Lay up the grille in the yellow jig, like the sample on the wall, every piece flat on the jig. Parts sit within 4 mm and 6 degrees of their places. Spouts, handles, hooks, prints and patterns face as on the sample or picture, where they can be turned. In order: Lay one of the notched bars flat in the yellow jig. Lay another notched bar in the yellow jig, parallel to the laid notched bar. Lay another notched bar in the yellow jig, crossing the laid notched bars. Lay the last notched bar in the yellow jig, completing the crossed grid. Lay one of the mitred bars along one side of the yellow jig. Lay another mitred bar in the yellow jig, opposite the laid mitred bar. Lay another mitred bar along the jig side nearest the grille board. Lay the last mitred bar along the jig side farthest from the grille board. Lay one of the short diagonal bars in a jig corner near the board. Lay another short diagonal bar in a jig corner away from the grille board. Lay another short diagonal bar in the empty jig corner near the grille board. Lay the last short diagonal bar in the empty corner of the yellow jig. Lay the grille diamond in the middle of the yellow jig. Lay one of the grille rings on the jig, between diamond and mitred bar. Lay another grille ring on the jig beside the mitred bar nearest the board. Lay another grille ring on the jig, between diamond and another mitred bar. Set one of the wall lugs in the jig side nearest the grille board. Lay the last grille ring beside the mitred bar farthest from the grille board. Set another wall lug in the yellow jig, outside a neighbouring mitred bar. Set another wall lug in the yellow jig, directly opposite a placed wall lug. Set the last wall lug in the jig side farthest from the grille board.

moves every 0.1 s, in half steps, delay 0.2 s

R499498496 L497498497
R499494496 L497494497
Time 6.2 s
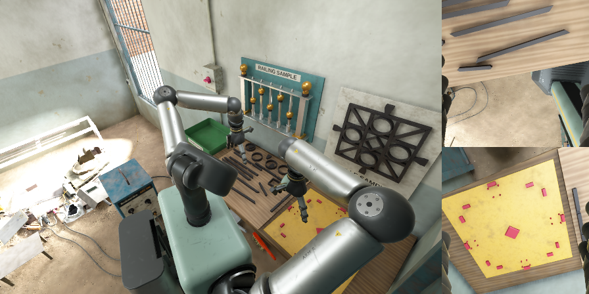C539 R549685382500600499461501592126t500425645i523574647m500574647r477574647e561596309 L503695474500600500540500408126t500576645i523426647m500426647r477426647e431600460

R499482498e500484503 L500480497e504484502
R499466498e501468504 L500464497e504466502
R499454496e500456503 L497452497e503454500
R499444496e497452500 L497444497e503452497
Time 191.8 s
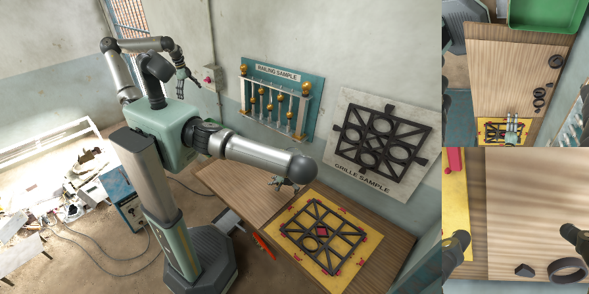C539 R565749455514598516423500564088t500446645i523595636m500552647r477595636e550635378 L438645569517598494574491567126t500576645i523426647m500426647r477426647e352567549

R480498605501524498500
R478498607501524498500i500504496r500504496
R480498605501524498500i500504497r500504497
R481498603500522500500
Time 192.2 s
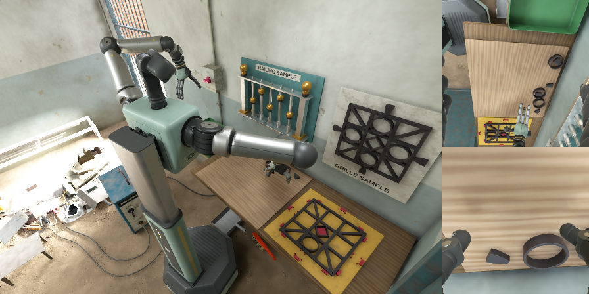C539 R561749477518597514436501577088t500446645i523599632m500552647r477599632e558639400 L438645569517598494574491567126t500576645i523426647m500426647r477426647e352567549

R483500603500522500500i500504496r500504496
R483502600501522498500i500502498r500502498
R483506588499520497500e483514607
R486508569499516497500
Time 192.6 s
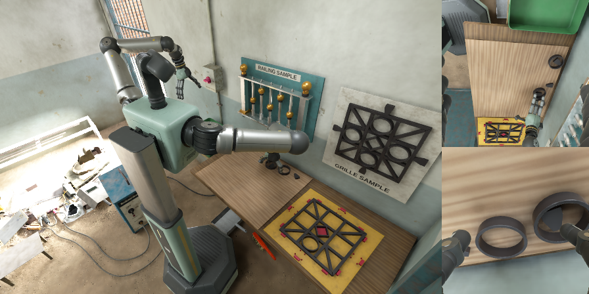C539 R558749500520597511450501587088t500446645i523602629m500552647r477602629e559645425 L438645569518598494574491567126t500576645i523426647m500426647r477426647e352567549

R491508549501512498500
R494512525
R499514506
hold
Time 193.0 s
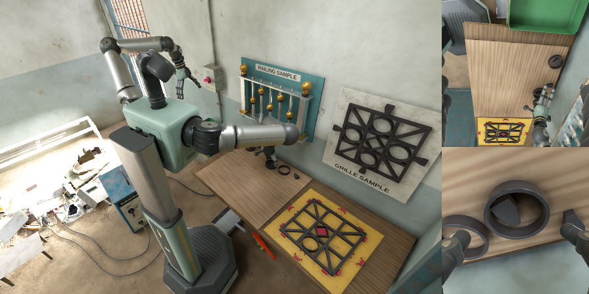C539 R555751514523597508460501592088t500446645i523603629m500552647r477603629e556648443 L438645569518598494574491567126t500576645i523426647m500426647r477426647e351567549

R499502497
hold
hold
hold
R499498497
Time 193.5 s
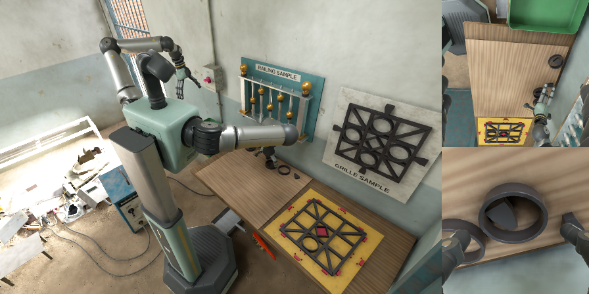C539 R555753515523597509460501592088t500446645i523603629m500552647r477603629e555649444 L438645569518598494574491567126t500576645i523426647m500426647r477426647e351567549

R500498496
R500498496
hold
R499500497
hold
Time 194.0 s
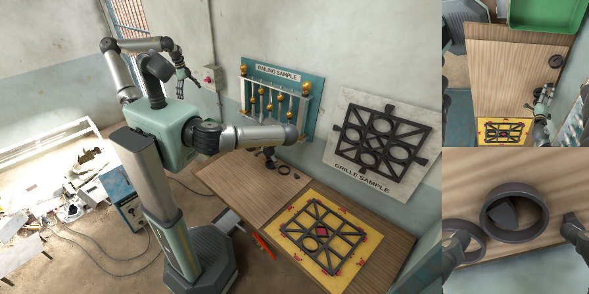C539 R556753514523597509460501592088t500446645i523603629m500552647r477603629e555649444 L438645569518598494574491567126t500576645i523426647m500426647r477426647e351567549

hold
R498506499t500501500m500499500
R498514499t500505500i500498502m500493500r500498502
R499518497t500502500i500500501m500499500r500500501
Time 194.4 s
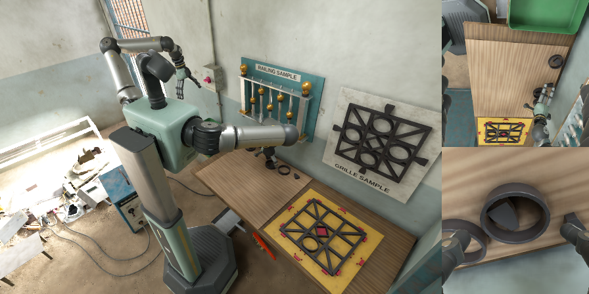C539 R556753514523597509460501592088t500446645i523603629m500552647r477603629e555649444 L438645569518598494574491567126t500576645i523426647m500426647r477426647e351567549

R499516497t500503500m500496500
R499514497t500501500m500502500
R499510497
Ri500501499r500501499
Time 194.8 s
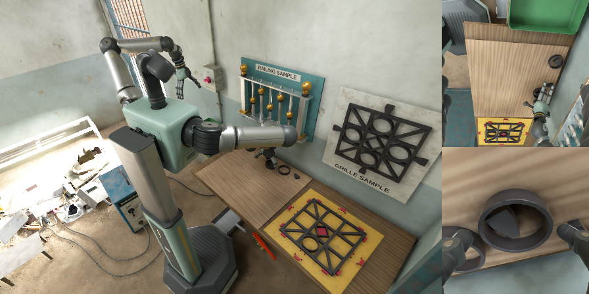C539 R556757514523597509460501592083t500448645i523603629m500549647r477603629e554651444 L438645569518598494574491567126t500576645i523426647m500426647r477426647e351567549

hold
hold
R500498500t500503500i500501499m500497500
R500500500t500505500m500495500
R498500499
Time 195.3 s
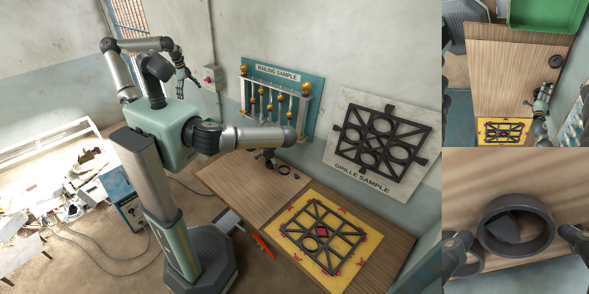C539 R556758514523597509460501592083t500449645i523601630m500550647r477601630e554652444 L438645569518598494574491567126t500576645i523426647m500426647r477426647e351567549

Rm500495500
Rt500502500m500495500
Rm500495500
Rt500498500m500501500
Rt500502500i500501499m500494500r500500499
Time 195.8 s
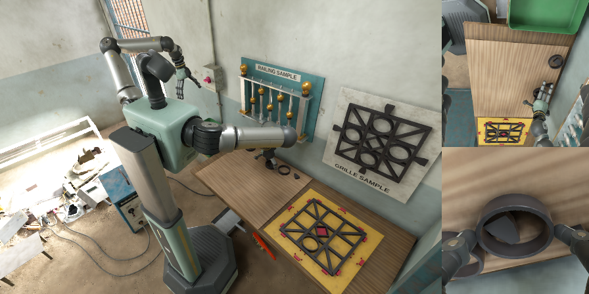C539 R556759514523597509460501592074t500453645i523601631m500544647r477601630e554652444 L438645569518598494574491567126t500576645i523426647m500426647r477426647e351567549

Rt500507500i500498501m500488499r500498502
Rt500511500i500495504m500482498r500494505
Ri500493505r500493505
Rt500513499i500494504m500482497r500493505
R498490499i500497502r500493505
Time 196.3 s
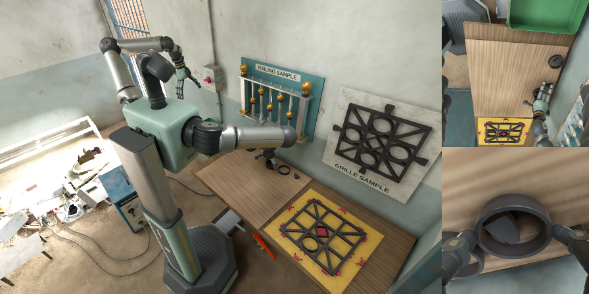C539 R556759514523597509460501592071t500453645i523597634m500542647r477598633e554652444 L438645569518598494574491567126t500576645i523426647m500426647r477426647e351567549

R499482497i500499500r500493504
R501470498500500500500m500482498r500493504
R499464494
R503462476499504502500i500503498r500494503
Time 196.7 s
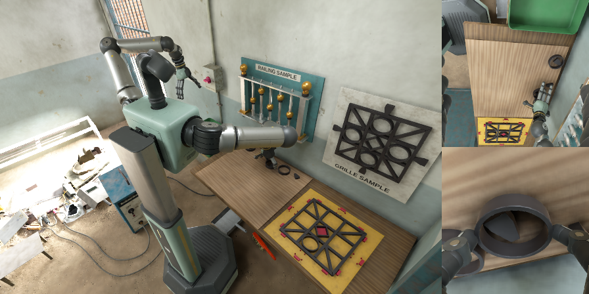C539 R556757514523597509460501592070t500454645i523587641m500542646r477590639e554651444 L438645569518598494574491567126t500576645i523426647m500426647r477426647e351567549

R509468451499508502500
R517476428499510502500r500494503
R520484411499512502500e517480428
R523488402498514503500e514480421
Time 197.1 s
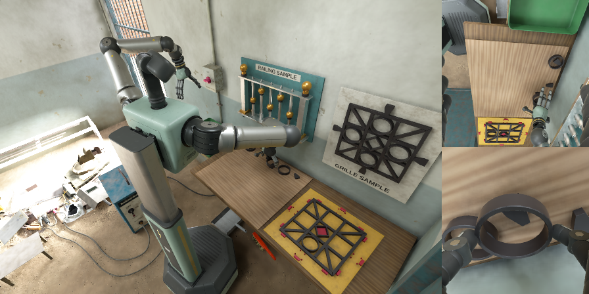C539 R557750509522597507463502593071t500454645i523585643m500542647r477582643e557647439 L438645569518598494574491567126t500576645i523426647m500426647r477426647e351567549

R525492400500516504500e508484415
R523496402500516504500e502488417
R522498403499514502500e498486419
R521498402499514502500
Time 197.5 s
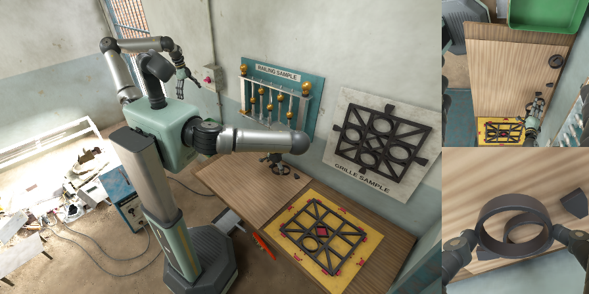C539 R562748489521598505472501596071t500454645i523585643m500542647r477579645e560644421 L438645569518598494574491567126t500576645i523426647m500426647r477426647e351567549

R522498401498514503500
R523498402500514504500
R523498402501514503500
R522498403499514502500
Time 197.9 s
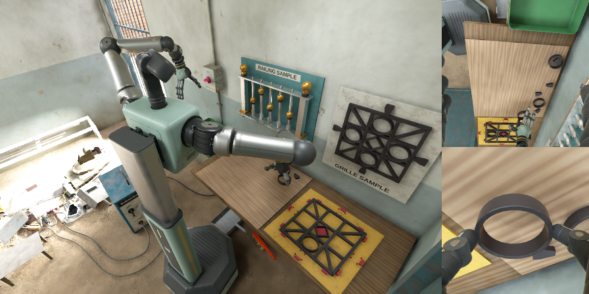C539 R567748468519598502483502598071t500454645i523585642m500542647r477579645e558640402 L438645569518598494574491567126t500576645i523426647m500426647r477426647e352567549

R522496403498516503500
R522496403500516504500
R523498402501514503500
R522502401499514502500
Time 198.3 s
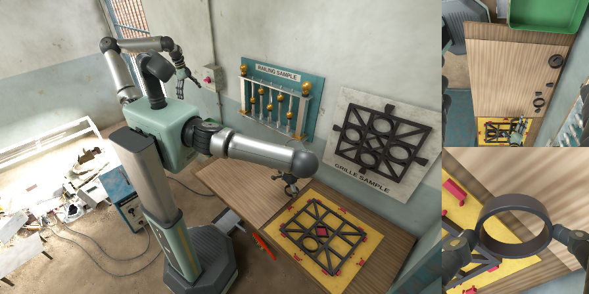C539 R572748447517599499494502600071t500454645i523585642m500542647r477579645e553636385 L438644569518598494574491567126t500576645i523426647m500426647r477426647e352567549

R521504405499514502500
R522506412501514503500
R516508421501512503500
R512512439500508500500
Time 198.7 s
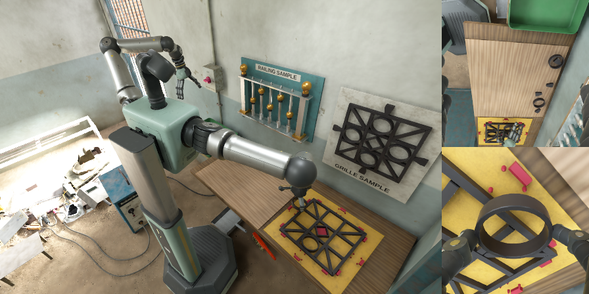C539 R577748426515599497505502600071t500454645i523585642m500542647r477579645e546631372 L438644569518598494574491567126t500576645i523426647m500426647r477426647e352567549

R509516456500506500500
R503518480
R499518494
R497512501
